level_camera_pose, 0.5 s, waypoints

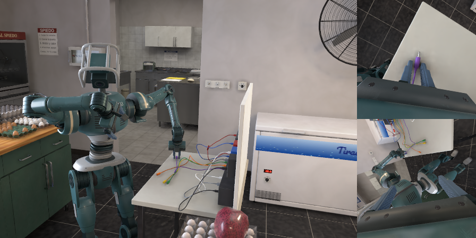R -256 360 1316, 18 62 76, -18 78 -60, 110. L 5 756 1980, -1 94 35, 100 0 0, 21. Base. Camera 771, 1 24 97, 100 -2 0
R436590579518562576482578440110 L501689745499594535600500500021 B500500500

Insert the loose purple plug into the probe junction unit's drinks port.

L501689745499594535600501500000
